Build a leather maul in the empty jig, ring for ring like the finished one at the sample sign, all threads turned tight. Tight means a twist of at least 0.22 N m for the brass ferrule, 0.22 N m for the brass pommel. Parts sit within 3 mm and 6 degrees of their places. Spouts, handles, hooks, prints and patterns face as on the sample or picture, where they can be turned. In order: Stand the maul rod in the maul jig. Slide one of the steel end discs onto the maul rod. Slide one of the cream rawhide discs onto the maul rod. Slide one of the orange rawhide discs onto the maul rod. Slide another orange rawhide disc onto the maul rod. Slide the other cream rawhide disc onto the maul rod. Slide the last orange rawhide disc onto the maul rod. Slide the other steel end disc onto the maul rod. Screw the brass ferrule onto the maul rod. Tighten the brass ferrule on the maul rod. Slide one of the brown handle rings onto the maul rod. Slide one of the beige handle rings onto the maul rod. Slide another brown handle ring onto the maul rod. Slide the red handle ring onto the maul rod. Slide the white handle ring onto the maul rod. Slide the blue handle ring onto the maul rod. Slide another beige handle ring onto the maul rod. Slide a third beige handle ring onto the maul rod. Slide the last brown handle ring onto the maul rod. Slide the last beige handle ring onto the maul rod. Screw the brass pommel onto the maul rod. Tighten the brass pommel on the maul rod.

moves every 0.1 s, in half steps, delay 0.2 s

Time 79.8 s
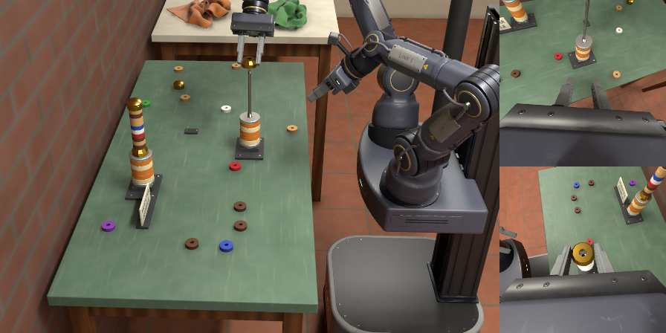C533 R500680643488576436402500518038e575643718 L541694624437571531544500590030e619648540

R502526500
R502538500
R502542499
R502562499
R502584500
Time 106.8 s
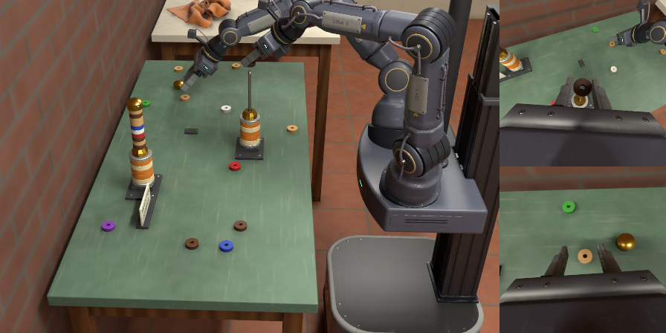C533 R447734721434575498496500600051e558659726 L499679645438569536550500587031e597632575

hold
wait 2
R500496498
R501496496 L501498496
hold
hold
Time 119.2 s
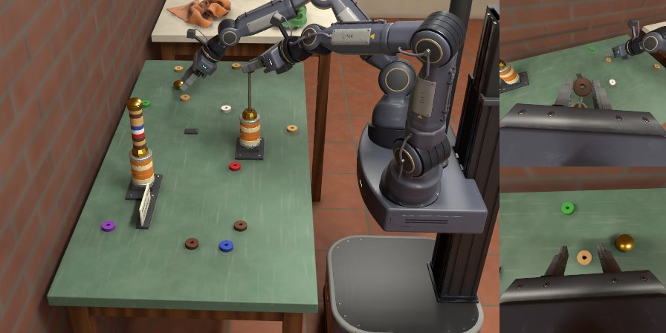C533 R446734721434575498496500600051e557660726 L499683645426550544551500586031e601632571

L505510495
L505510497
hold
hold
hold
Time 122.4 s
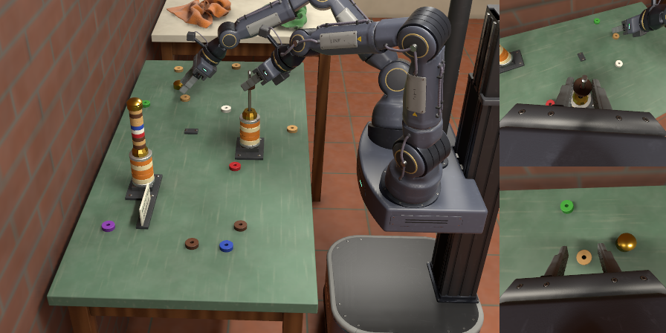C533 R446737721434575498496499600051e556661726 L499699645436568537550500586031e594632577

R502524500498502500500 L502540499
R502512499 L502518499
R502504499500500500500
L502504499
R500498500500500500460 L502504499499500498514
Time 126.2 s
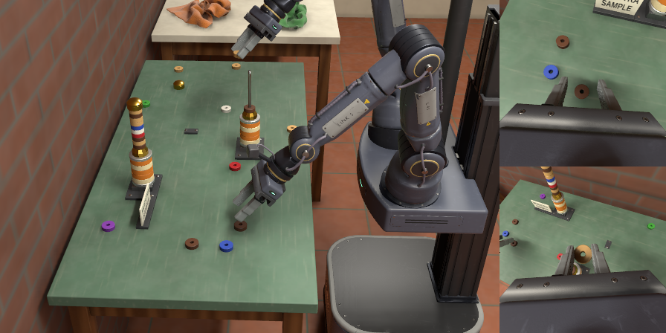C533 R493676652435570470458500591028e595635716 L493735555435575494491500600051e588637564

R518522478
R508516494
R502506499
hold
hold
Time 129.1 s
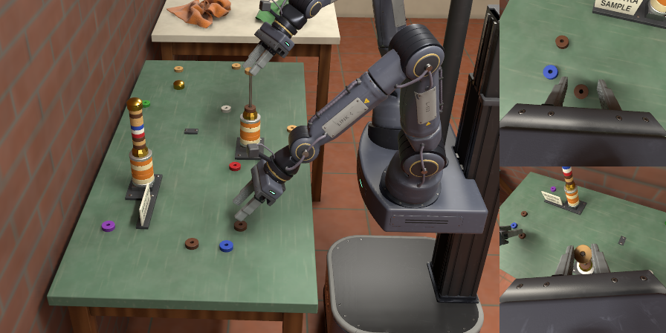C533 R500685644436569467455500589028e596634715 L493734556435575494491500600051e588637564

R504500501
hold
R502500500500500498500
R498510500504500491500
R496526499508500485500 L502500500
R496556499507500489500 L500514500
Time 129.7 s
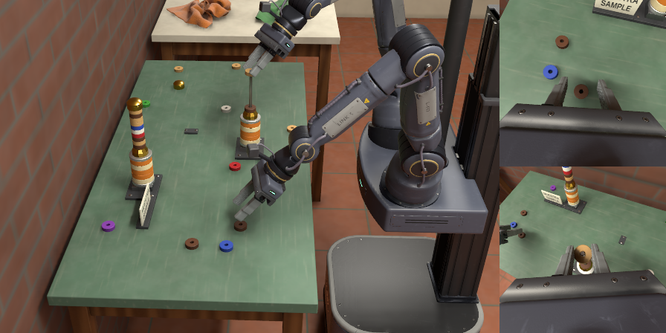C533 R500686644436570467455500589028e596634715 L493734556435575494491500600051e588637564

R500580500 L502528500
R502588500 L502538500
R504578501 L502538500
R504556501 L502534500
R504536501 L504526501
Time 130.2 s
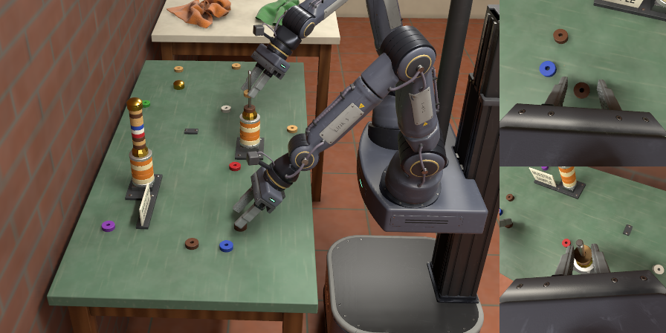C533 R499704644441575470455500589028e589635712 L493741556435575494491500600051e584638564

R502516500 L504514501
R502504500
hold
R501500502500500500516 L500498502500500500460
L500498502500500500460
L502498500500500500460
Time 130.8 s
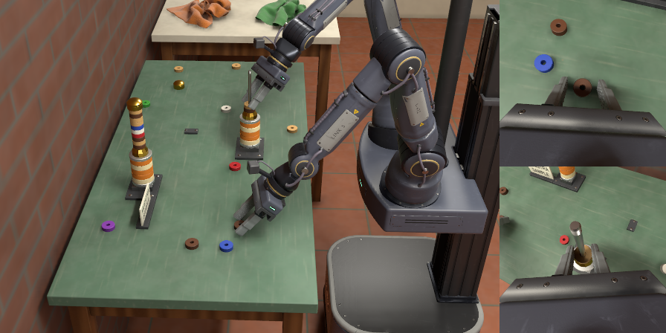C533 R499711644441575470455500589028e587636710 L493746556435575494491500600051e579639565

hold
hold
L502498500500500500460
hold
hold
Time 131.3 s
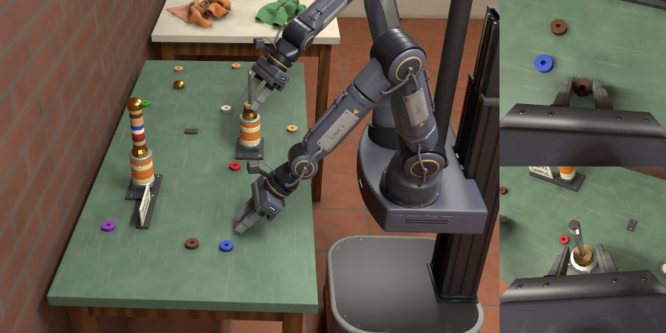C533 R499711644441575470455500589044e586636710 L493746556435575494491500600031e579639565

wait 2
R522496512 L501478504
R538496528500502500506 L501456513
R530506561500506500500 L505436538501506502500
R503522585500512500500 L505430563501514502500
R477536599498516500500 L505428578500518502500
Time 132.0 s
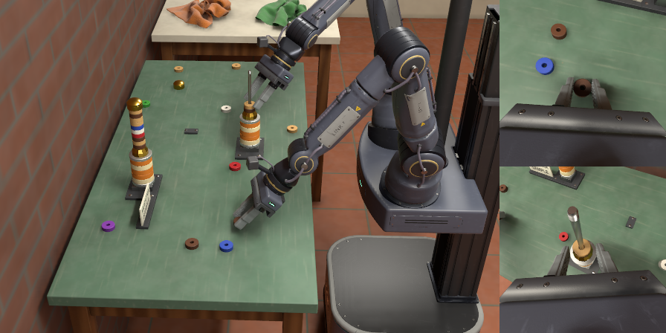C533 R503711646441575471455500589044e591635712 L493741557435575494491500600030e582638565

R461542597500516500500 L506428582500518502500
R452544599500518498500 L507428586501516502500
R451542597500518500500 L508428584501516502500
R453540595500518500500 L508430582501518502500
R453542597500518500500e463518517 L508428584501518502500
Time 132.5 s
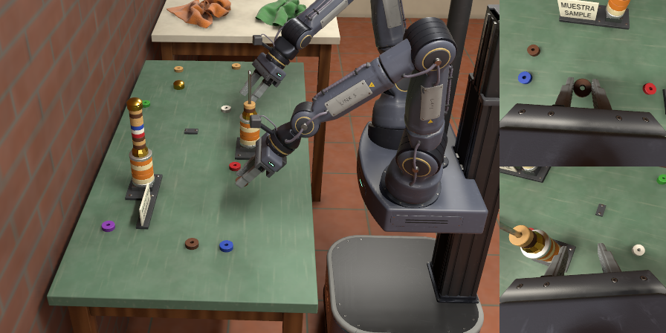C533 R496720670438575478467500595050e592636716 L494723576433574503505500600030e597634567

R453542597500518500500e460522519 L508428584501518502500
R457540590500516500500e461522517 L508430582501518502500
R462532575502514500500e466518512 L508428584501518502500
R474522553501510502500e475514508 L508430582500516502500
R487510528500506502500 L509430585499518504500
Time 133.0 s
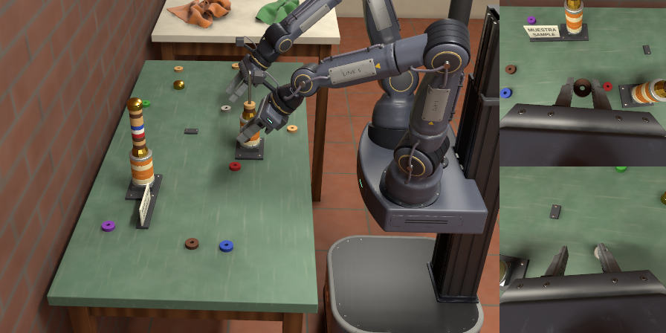C533 R484731695436576488482501598050e582641721 L495705597433573515520499598030e604634564

L508430582501518504500
L508430582501518502500
L509432585501518502500
L509438589501518502500
L510448591501518502500
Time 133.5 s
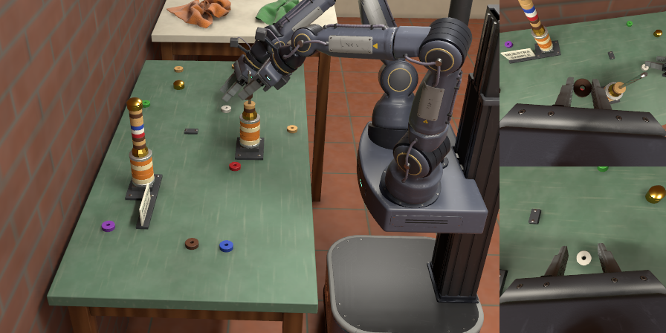C533 R480734702435575491487501599050e579643722 L497686619434571525535500594030e603634566

L509470587501516502500
L509494579501514502500
L505514553
L504522524
L503516505
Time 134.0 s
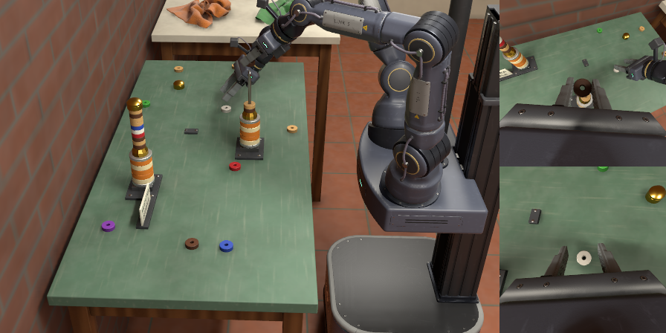C533 R480734702435575491487501599050e579643722 L499676642438570535549500587030e597632572

hold
hold
hold
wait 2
R500498498 L502498499500502502500
L503498497
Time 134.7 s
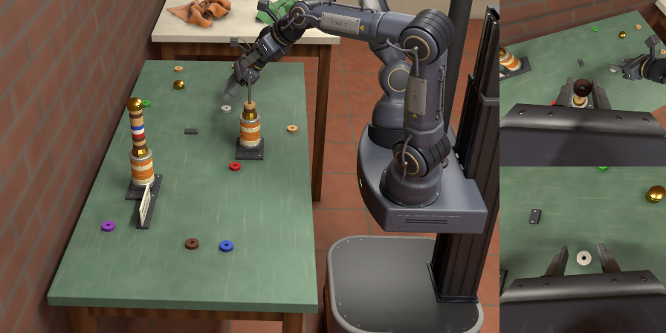C533 R480734702435575491487501599050e579643722 L499680645438570536550500587030e595632574

L503498497500500500500
R502498499
hold
L502500500
L502510500
L502518500
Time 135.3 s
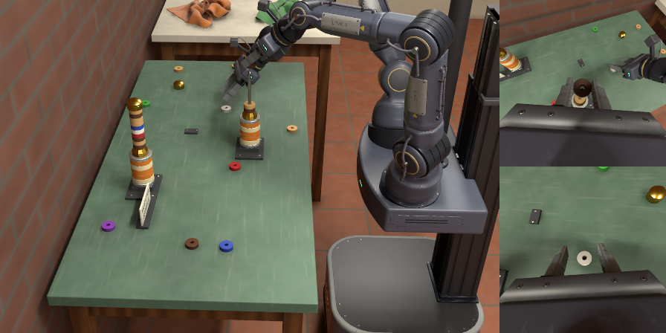C533 R480734702435575491487501599050e579643722 L499680645438569536550500586030e596632574

L500516500
L500510500
L502508499
L502508499
hold
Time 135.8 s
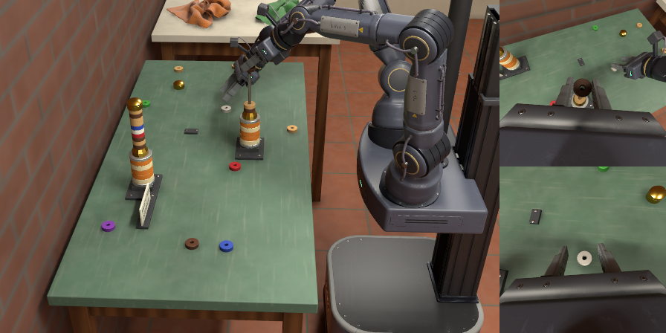C533 R480734702435575491487501599050e579643722 L499683645438569536550500586030e595632574

hold
hold
L504500499
L507504498
L507506498
L505506497
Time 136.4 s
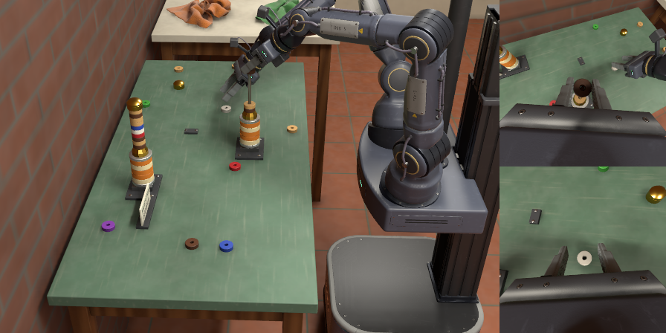C533 R480734702435575491487501599050e579643722 L499684645438570536550500586030e595632574

L502506499
L502504499
L502502499
L502500499
hold
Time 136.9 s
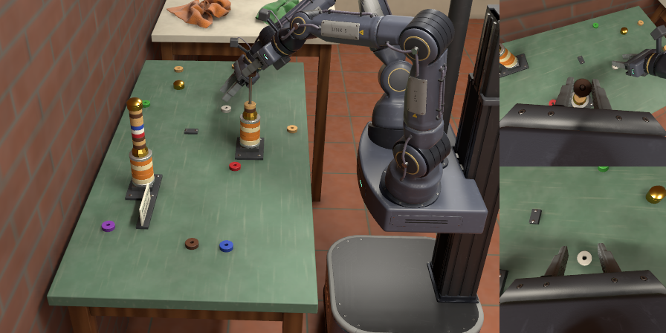C533 R480734702435575491487501599050e579643722 L500686645438569536550500586030e595632574

hold
L500508502496500493500
L497524503491500485500e481498528
L498552501493500488500
L500572500497500495500
L502578499
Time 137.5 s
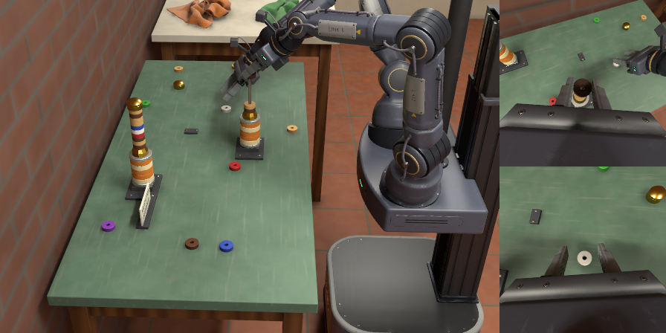C533 R480734702435575491487501599050e579643722 L499689645442574534550500587030e593632576

L502570499
L502552499
L502532499500500500515
L502514499
hold
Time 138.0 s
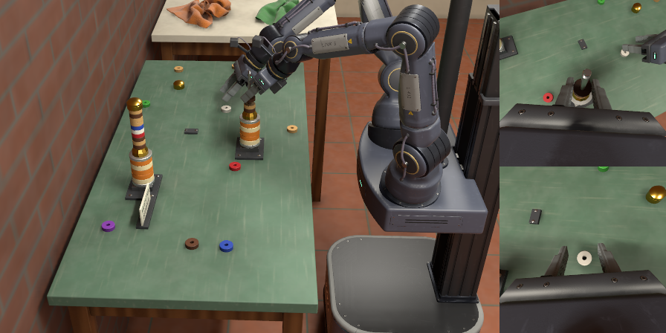C533 R480734702435575491487501599050e579643722 L499706645443575533550500587030e589632581

hold
hold
hold
hold
hold
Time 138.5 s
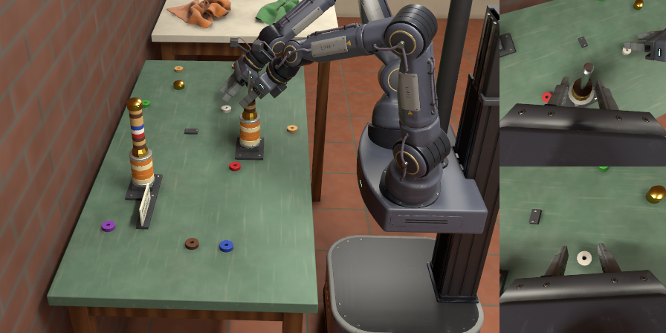C533 R480734702435575491487501599050e579643722 L499709645443576533550500587045e589632581

L520496486
L536496470500500500506
L527510441500492500500
L502530418500484500500
L474552415500480500500
L455566425500478500500
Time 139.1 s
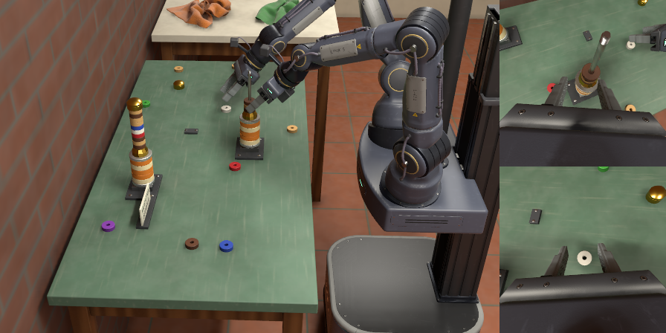C533 R480734702435575491487501599050e579643722 L503710637442575531547500588051e593632576

L447578447500478500500
L447584464500476500500
L458574479500480502500
L471550491500488502500
L486526497500494502500
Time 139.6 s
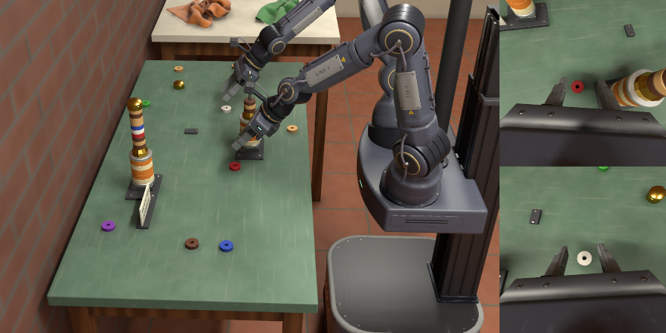C533 R480734702435575491487501599050e579643722 L491729622438576519528499596051e584633585

hold
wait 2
L502498500
hold
L502506500
L502522499
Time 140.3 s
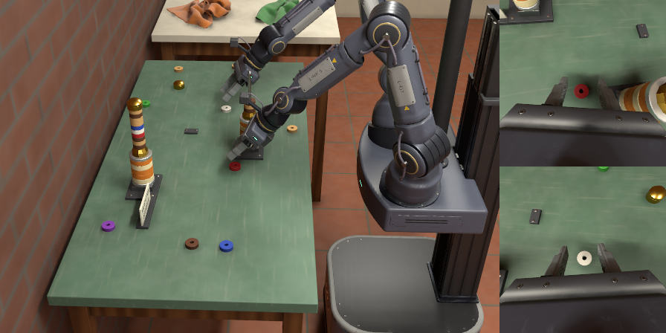C533 R480734702435575491487501599050e579643722 L488734621436575516525500597051e579635595

L502536499
L502540500
L502538500
L502530500
L500520498
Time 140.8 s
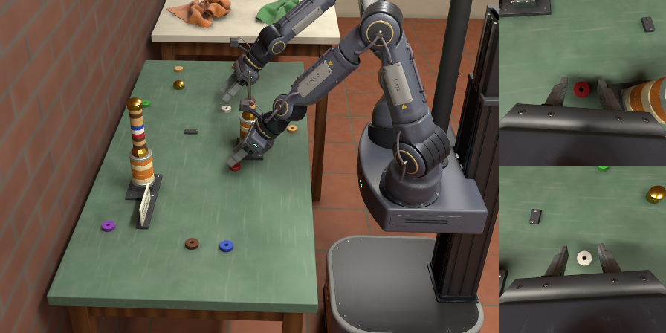C533 R480734702435575491487501599050e579643722 L489741621436575516524500597051e576637600

hold
hold
hold
L502498500500500498460
L502498500500500498460
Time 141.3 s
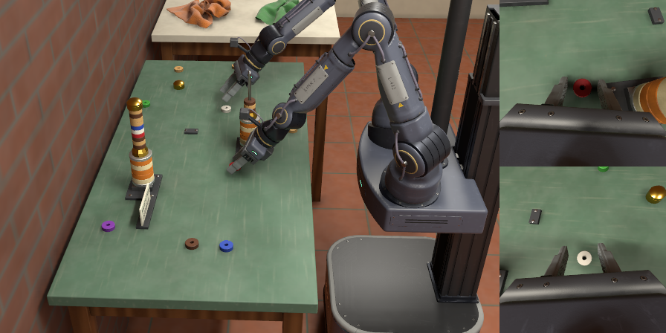C533 R480734702435575491487501599050e579643722 L488746621436575516524500597051e573639605

L502498499500498500460
L502498499500500502460
L502500499500500500470
hold
hold
